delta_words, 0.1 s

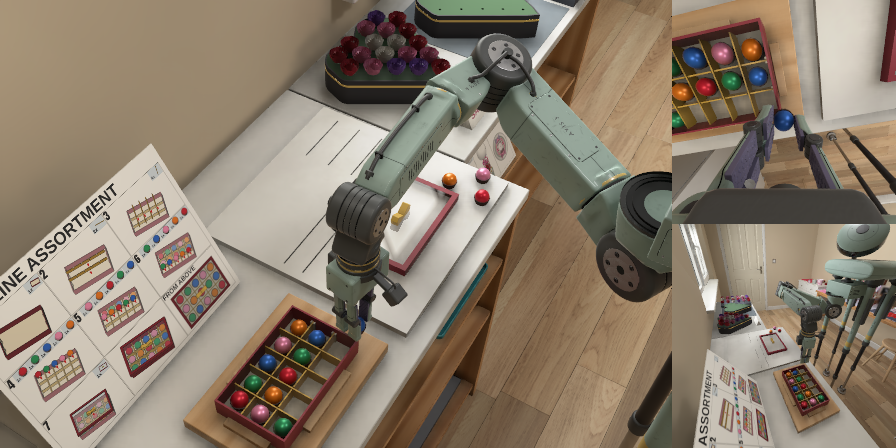R 34 1077 760, 1 100 0, 68 -1 73, 26. Base. Camera 1183, 0 75 66, 100 0 0

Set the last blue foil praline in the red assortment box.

R left 34 near 43 cw 2 close 3 B500500500
